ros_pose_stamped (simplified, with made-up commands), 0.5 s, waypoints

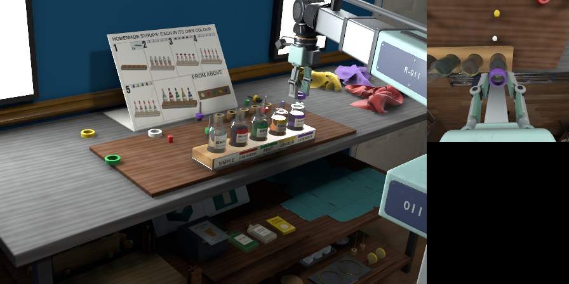R -209 -635 158, 0 0 -100, -100 0 0, 37. Base. Camera 900 277 588, -60 -69 -39, -77 64 5
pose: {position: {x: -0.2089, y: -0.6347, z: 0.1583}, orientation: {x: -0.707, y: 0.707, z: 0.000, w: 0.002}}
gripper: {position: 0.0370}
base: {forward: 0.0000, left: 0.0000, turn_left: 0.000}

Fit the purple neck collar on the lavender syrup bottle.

pose: {position: {x: -0.2090, y: -0.6348, z: 0.1290}, orientation: {x: -0.707, y: 0.707, z: 0.000, w: 0.002}}
gripper: {position: 0.0001}
